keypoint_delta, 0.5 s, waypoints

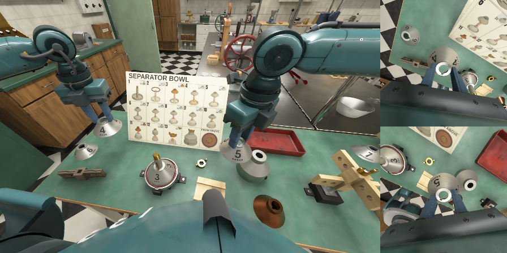R 131 266 227, 0 100 -1, 84 0 55, 37. L -285 275 326, 1 100 2, 99 -1 13, 36. Base. Camera 1355, 0 69 72, 100 0 0

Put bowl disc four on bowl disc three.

R500500500508499505492499495 L611499406492501487510501504 B500500500
